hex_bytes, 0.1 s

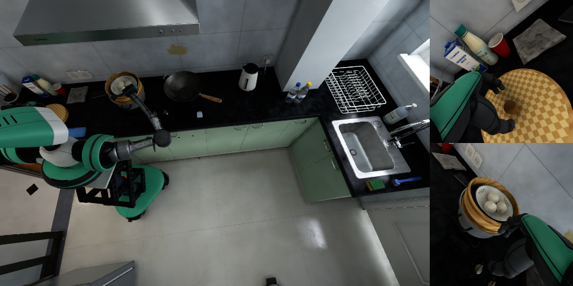R -541 969 759, -4 100 7, -49 -8 87, 59, tips 15 10 124, 24 84 125, 6 84 125, -10 40 66, -21 39 60. L -1320 1155 763, 1 100 1, 21 1 -98, 62, tips 15 -8 124, 24 -86 126, 6 -85 125, -10 -41 66, -22 -39 60. Base. Camera 1617, 1 92 40, 100 -1 0

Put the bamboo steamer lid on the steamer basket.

80080080080080080061E8008008008008008008008008008008008008008008007FB801802800800800595800800800800800800800800800800800800800800800800800800
